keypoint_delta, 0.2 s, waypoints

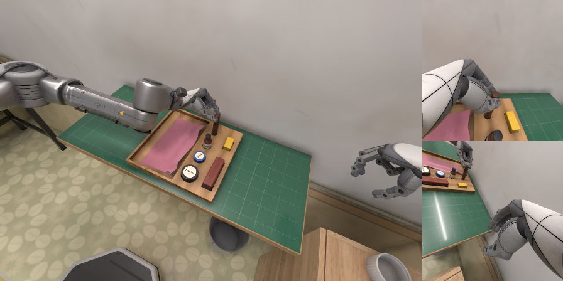R 399 368 197, 0 100 0, -27 0 96, 39, tips 14 23 134, 26 78 136, 7 79 135, -11 43 71. L 58 455 470, 72 66 -19, -30 5 -95, 5, tips 16 -36 134, 16 -67 136, 7 -49 68, -11 -46 61. Base. Camera 574, 7 78 62, 100 -9 0

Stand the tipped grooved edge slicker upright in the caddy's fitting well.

R499500500501500505503500496t500499500i500500500m500500501r500500500 L499515500503500505499500495t504490498i501510497r500501501 B500500500
